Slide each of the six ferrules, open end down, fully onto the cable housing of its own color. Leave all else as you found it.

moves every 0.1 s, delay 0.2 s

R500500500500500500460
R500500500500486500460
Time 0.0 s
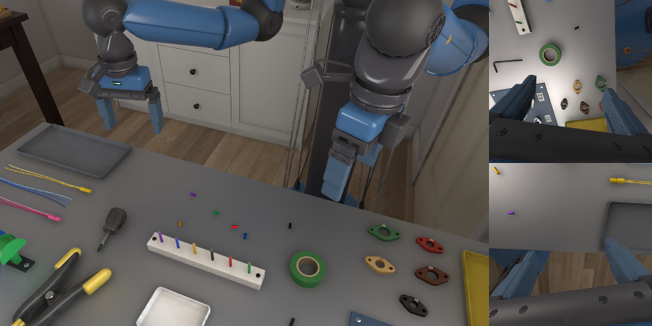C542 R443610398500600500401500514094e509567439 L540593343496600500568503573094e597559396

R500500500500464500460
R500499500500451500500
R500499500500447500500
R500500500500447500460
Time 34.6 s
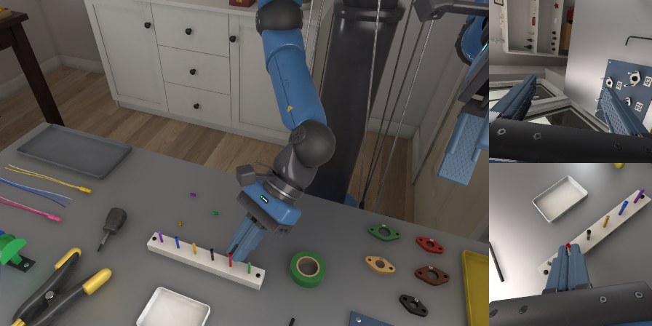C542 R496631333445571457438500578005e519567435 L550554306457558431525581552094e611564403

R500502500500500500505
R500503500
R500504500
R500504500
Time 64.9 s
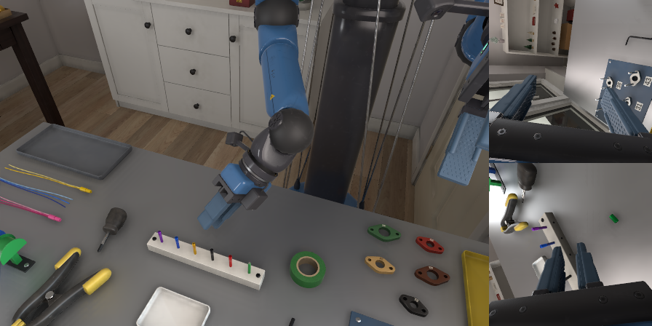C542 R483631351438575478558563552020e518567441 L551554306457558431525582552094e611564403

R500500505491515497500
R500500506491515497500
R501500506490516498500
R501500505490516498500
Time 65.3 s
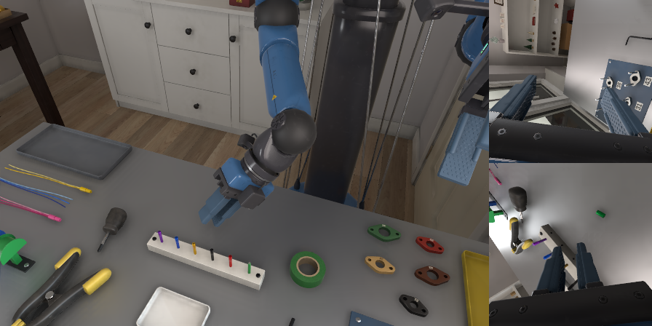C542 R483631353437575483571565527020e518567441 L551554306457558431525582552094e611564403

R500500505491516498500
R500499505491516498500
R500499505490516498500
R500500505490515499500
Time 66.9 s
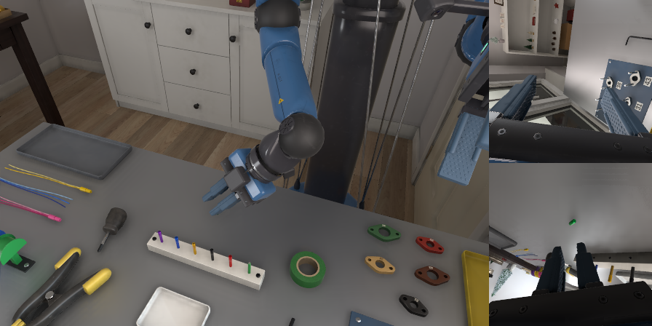C542 R484631362432574501547543423020e518567438 L551554306457558431525582552094e611564403

R500500504490515501500
R501500504490515502500
R501499503490515502500
R500499503489515502500
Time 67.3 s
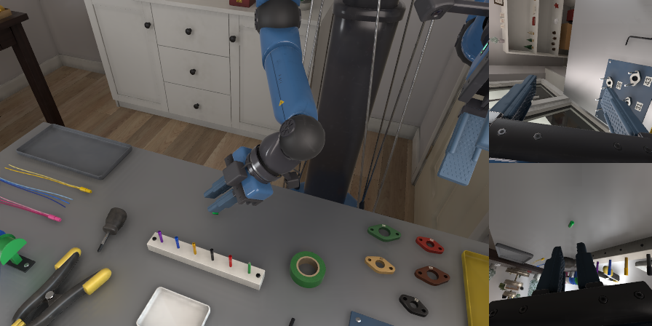C542 R484631364432573505526531408020e518567438 L551554306457558431525582552094e611564403

R500500503489516503500
R500502503490516503500
R500503502490514502500
R500506502491512502500
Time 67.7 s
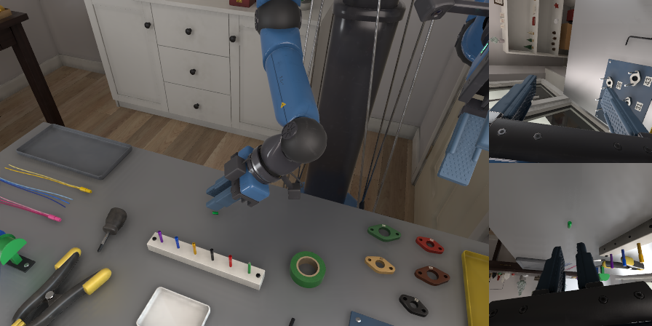C542 R484631365431572510502515401020e518567436 L551554306457558431525582552094e611564403

R500507502493510502500
R500504501496506501500
hold
hold
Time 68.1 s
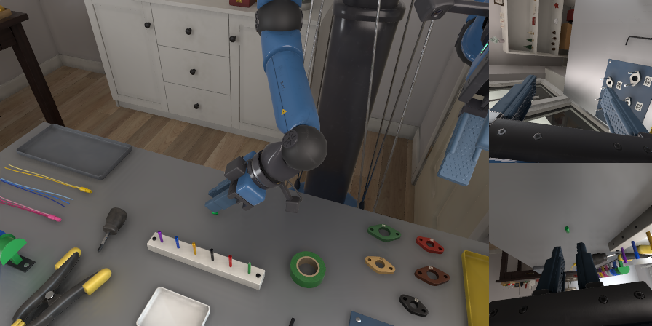C542 R484633366431571513483501402020e519566434 L551554306457558431525581552094e611564403

R499505501500500500497
R498510501500501500500
R498511501500502500500
R499511501500502500500
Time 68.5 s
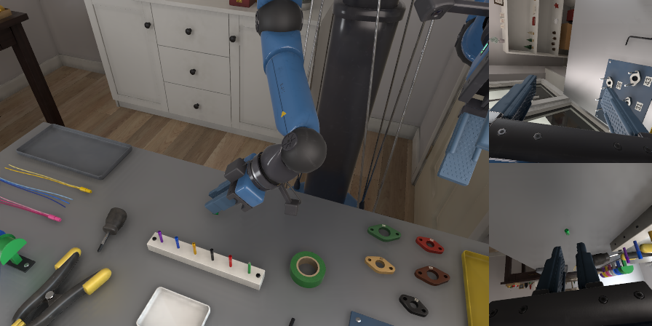C542 R484634366431571514481500402020e519566433 L551554306457558431525582552094e611564403

R500509500500501500497
R500505499
hold
hold
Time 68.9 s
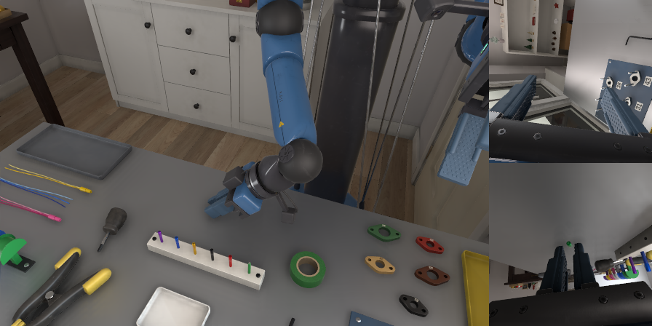C542 R483639366431571516478500402014e519566430 L551554306457558431525581552094e611564403

R500500500500500500497
hold
R500500500500500500497
hold
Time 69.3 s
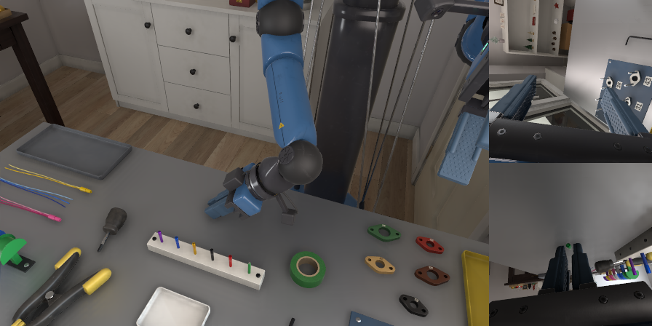C542 R483639366431571516478500402011e519566430 L551554306457558431525582552094e611564403

R500500501500500500497
hold
hold
hold
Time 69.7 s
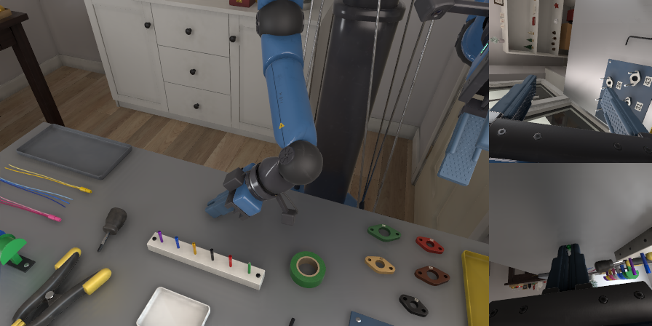C542 R483639366431571516478500402005e519566430 L551554306457558431525582552094e611564403

R501489499497503497500
R502478497493506494500
R503477494491508492500
R503481493490510491500
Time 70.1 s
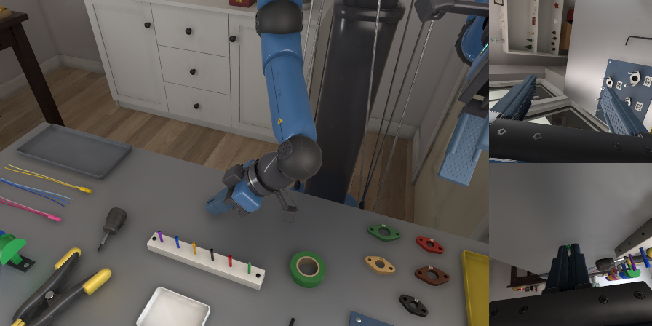C542 R484636366434573515475497403005e519566431 L551554306457558431525581552094e611564403

R505485491489511490500
R506490490489511490500
R506495488490510490500
R507498487489510490500
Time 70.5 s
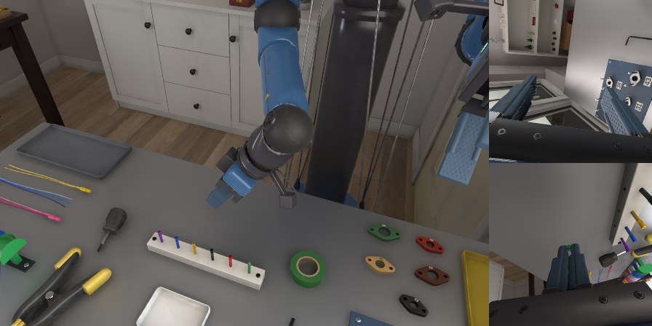C542 R486628362447584512459487410005e518567435 L551554306457558431525582552094e611564403

R508499487489511490500
R508500487489510490500
R508500486489510490500
R508500486489510489500
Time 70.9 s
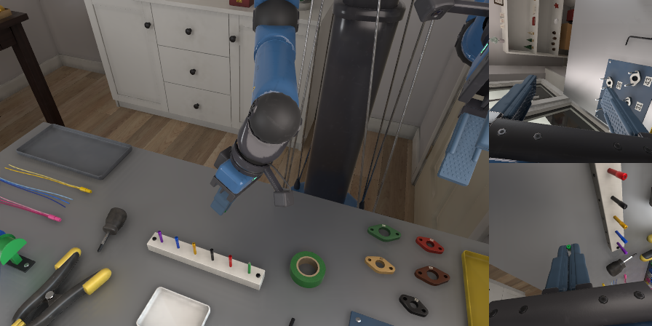C542 R489628357463593504443481420005e517566434 L551554306457558431525581552094e611564403

R508499485488510489500
R509499485488511490500
R509500486489511490500
R508500486489510490500
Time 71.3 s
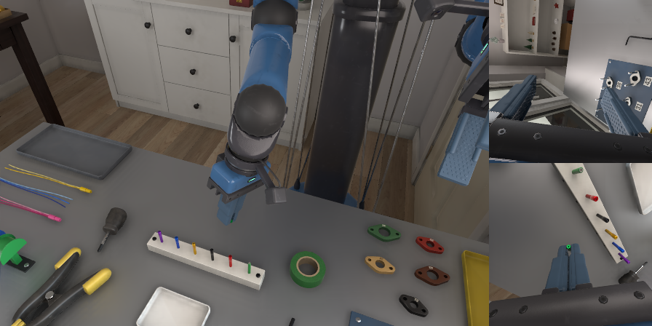C542 R492628350478597492428478434005e516566434 L551554306457558431525581552094e611564403

R508500486489510490500
R508500486489510490500
R508500487489510490500
R508500488489510490500
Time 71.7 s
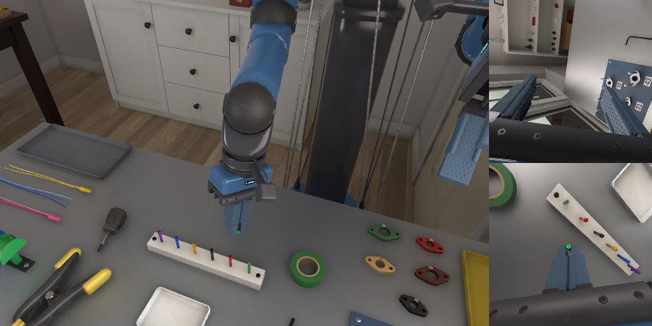C542 R496628344491597479415481451005e516567435 L551554306457558431525582552094e611564403

R507499488488510490500
R506499489488511490500
R506500491489511490500
R505500492489510490500
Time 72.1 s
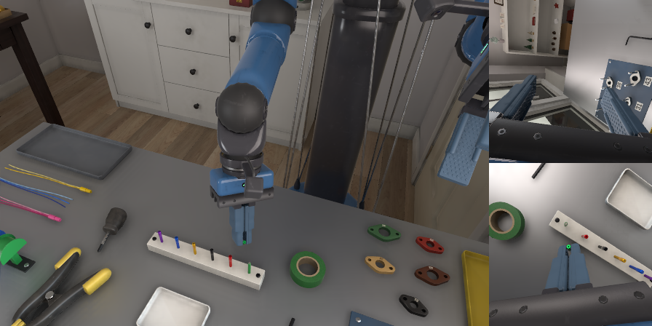C542 R500628338501593463406488468005e516567437 L551554306457558431525581552094e611564403

R504500493490508491500
R503500495492507493500
R502500498496504496500
hold
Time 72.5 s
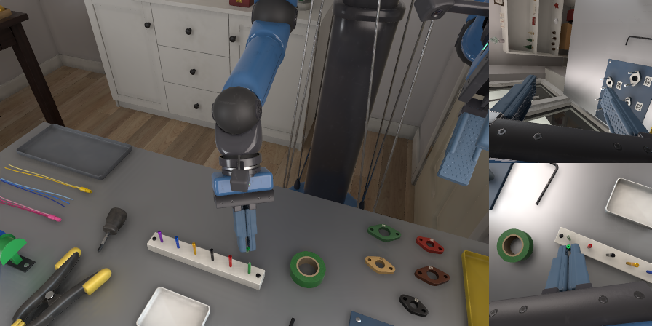C542 R502628335507585448401498483005e517567441 L551554306457558431525582552094e611564403

hold
R501501494
R501502489
R501503490
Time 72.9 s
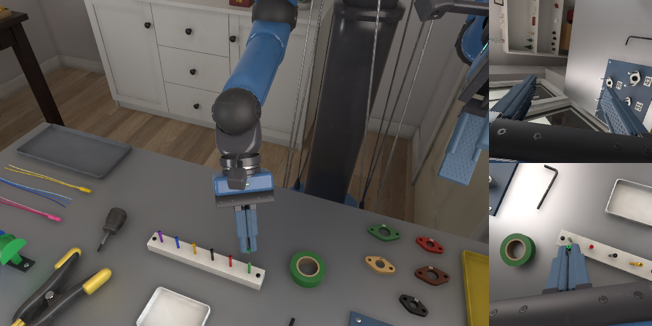C542 R502628334508584446401500485005e517567442 L551554306457558431525582552094e611564403

R501504494
R501503498
R500503500
R500503501
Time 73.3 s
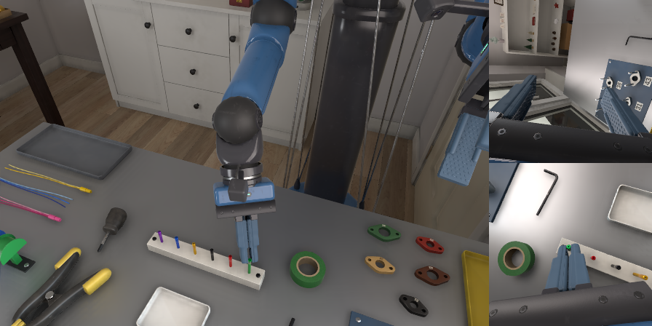C542 R502629330508584446401500485005e516567439 L551554306457558431525581552094e611564403

R500502501500500500500
R501503501497500500500
R501503501494500499500
R501504501492500498500
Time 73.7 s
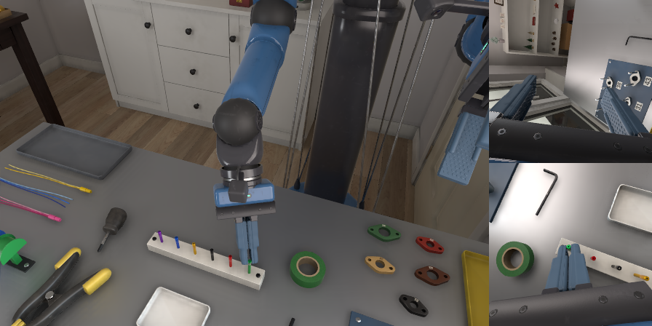C542 R502630330508583445401500485005e516567438 L551554306457558431525582552094e611564403

R501504501490500498500
R501504501491500499500
R500504501494499499500
R500504500497499499500
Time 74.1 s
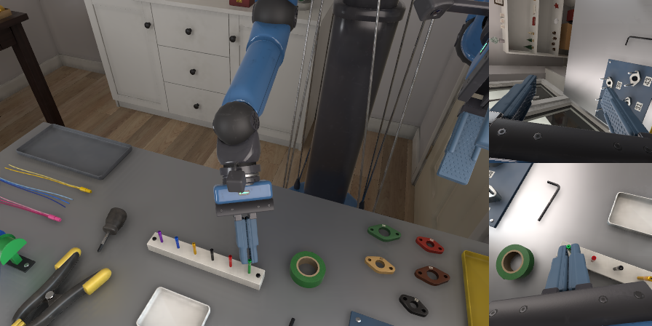C542 R502630330510574433401500486005e517567443 L551554306457558431525582552094e611564403

hold
hold
R501503500501500500505
R501505500
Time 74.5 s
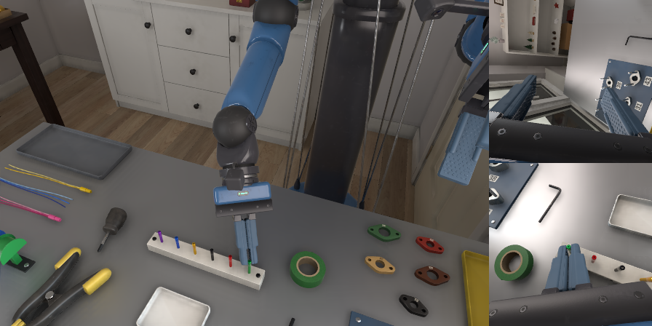C542 R502631330511570430401500485005e518567445 L551554306457558431525582552094e612564403

R501506500
R501506500
R501505500
R500504500
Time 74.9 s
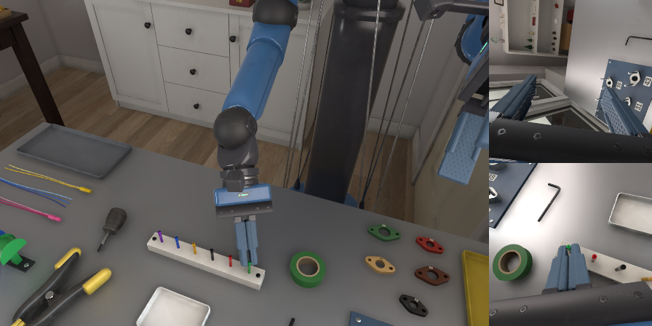C542 R502633330510570430401500485005e518567444 L551554306457558431525582552094e611564403

hold
hold
hold
R501505500
hold
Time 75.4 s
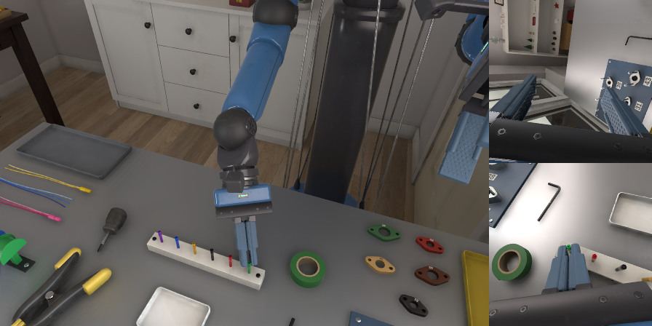C542 R502633330511570429401500485005e518567444 L551554306457558431525582552094e612564403

hold
hold
R501505500501500500510
hold
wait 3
